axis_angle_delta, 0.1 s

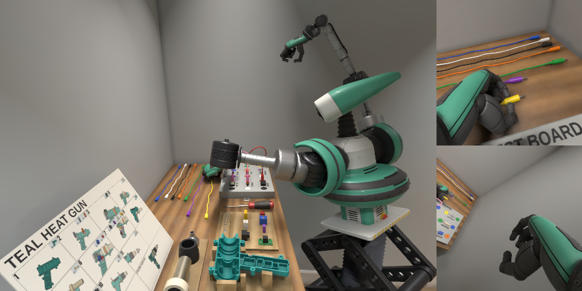R 477 -131 563, 32 -18 -93, 74 67 13, 12, tips 17 27 106, 17 66 108, 6 43 75, -10 40 66, -21 39 59. L 650 261 -4, 40 -27 -88, -56 -83 0, 3, tips 18 -33 106, 18 -58 107, 6 -43 74, -10 -40 66, -22 -39 60. Base. Camera -456 918 536, 81 -52 -27, -55 -83 -5

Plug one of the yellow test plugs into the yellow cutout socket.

right position: 0.1 0.0 0.0; gripper: 1.3; thumb: 0.0 0.0 0.0; index: 0.0 0.0 0.0; middle: 0.0 0.0 0.0; ring: 0.0 0.0 0.0; little: 0.0 0.0 0.0
left position: 0.0 0.0 -0.3; rotation: 0.33 0.94 0.07 0.2; gripper: 0.0; thumb: 0.0 -0.5 -0.2; index: 0.1 0.5 -0.2; middle: 0.0 0.0 -0.3; ring: 0.0 0.0 -0.3; little: 0.1 0.0 -0.3
base: 0.0 0.0 0.0
